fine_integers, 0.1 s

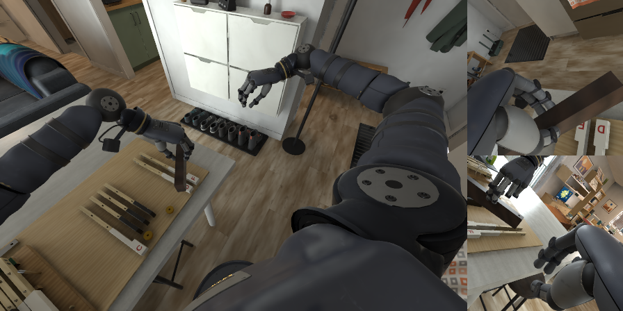R 520 -372 1130, 15 40 -90, 33 84 43, 15, tips 15 32 124, 24 61 126, 6 62 125, -10 40 66, -22 39 60. L 480 -83 1073, -1 -4 -100, 41 91 -4, 20, tips 15 -30 124, 24 -64 125, 7 -65 125, -10 -43 56, -22 -42 51. Base. Camera 113 -42 1498, 51 -34 -79, -55 -83 0
51976,-37219,113048,5480,29387,6686,1458,1511,3175,12414,2399,6106,12581,601,6159,12534,-1021,4031,6566,-2155,3882,5969,47978,-8278,107339,-6528,-30694,583,1961,1537,-2985,12441,2423,-6432,12540,690,-6460,12479,-994,-4299,5605,-2189,-4158,5105,0,0,0

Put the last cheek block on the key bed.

51961,-37203,113052,5480,29387,6686,1482,1476,3177,12463,2400,6101,12582,599,6166,12531,-1026,4035,6486,-2108,3931,5931,47992,-8275,107364,-6483,-30694,590,507,1793,-5168,11733,2259,-5393,12235,620,-5520,12086,-1005,-4323,5599,-2118,-4075,5176,1,0,27
